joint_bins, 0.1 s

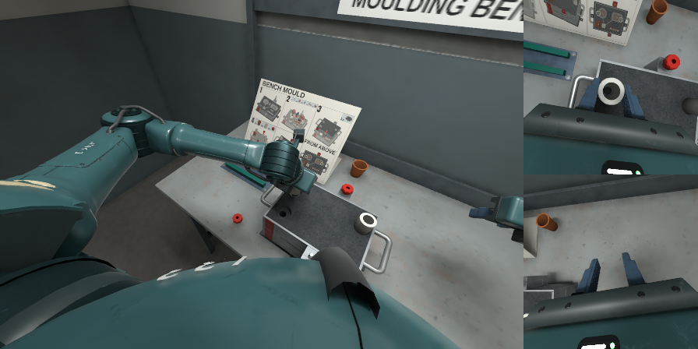R joints 75 85 -84 124 -126 61 57, 460 -382 213, 57 -9 -82, -15 -99 1, 40. L joints 75 31 -91 119 -139 78 74, 461 41 174, 55 -16 -82, -30 -95 -1, 38. Torso joints 435. Base. Camera 104 26 581, 63 22 -74, 33 -95 0

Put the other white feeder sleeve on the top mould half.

128 128 128 128 128 128 128 92 127 128 127 127 127 126 127 0 128 128 128 128
